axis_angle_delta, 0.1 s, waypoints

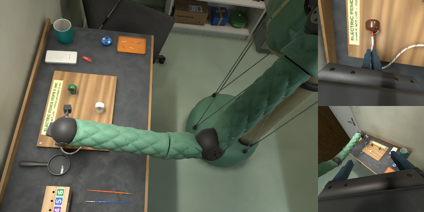R 575 36 572, 46 72 -51, 84 -54 0, 110. L 859 603 63, 27 -22 -94, -96 -1 -28, 5. Camera 556 960 1108, -3 -49 -87, -97 -19 14

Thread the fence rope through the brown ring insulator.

right position: 0.0 0.0 0.0; rotation: 0.78 -0.63 0.07 0.1
left position: 0.2 -1.5 0.0; rotation: 0.40 -0.37 0.84 1.7; gripper: 0.0
